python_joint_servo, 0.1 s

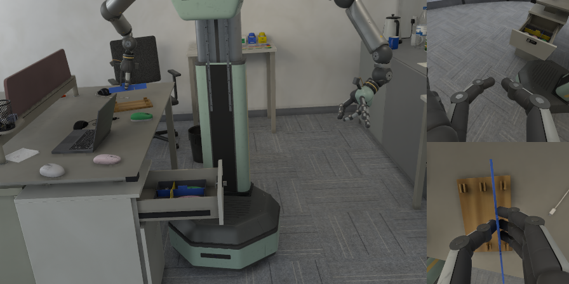R joints -46 54 -117 52 71 -24 -109, -335 -579 314, 12 -18 -98, -88 -47 -2, 0, tips 0 -8 144, 23 6 146, 0 6 147, -23 6 146. L joints -49 62 4 65 -35 56 94, 203 534 329, 54 -63 -57, -76 -64 -1, 10, tips 0 15 145, 23 -102 129, 0 -12 147, -23 -101 131. Torso joints 810. Base. Camera 1880 394 912, -90 -21 -38, -20 98 -6
right.servo_j([-0.809, 0.935, -2.035, 0.903, 1.239, -0.419, -1.901])
right.gripper.move(0.000)
right.move_thumb(0.000, -0.008, 0.144)
right.move_index(0.023, 0.006, 0.146)
right.move_middle(0.000, 0.006, 0.147)
right.move_ring(-0.023, 0.006, 0.146)
left.servo_j([-0.857, 1.079, 0.062, 1.137, -0.617, 0.986, 1.637])
left.gripper.move(0.010)
left.move_thumb(0.000, 0.015, 0.145)
left.move_index(0.023, -0.102, 0.129)
left.move_middle(0.000, -0.012, 0.147)
left.move_ring(-0.023, -0.101, 0.131)
torso.move(0.810)
base.move(0.000, 0.000, 0.000)

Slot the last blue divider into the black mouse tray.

right.servo_j([-0.801, 0.947, -2.039, 0.924, 1.239, -0.419, -1.910])
right.move_thumb(0.000, 0.014, 0.131)
right.move_index(0.023, -0.006, 0.141)
right.move_middle(0.000, -0.008, 0.140)
right.move_ring(-0.023, -0.004, 0.141)
left.servo_j([-0.847, 1.082, 0.054, 1.134, -0.618, 0.984, 1.639])
left.move_middle(0.000, -0.013, 0.147)
left.move_ring(-0.023, -0.103, 0.129)
base.move(0.039, 0.016, 0.015)
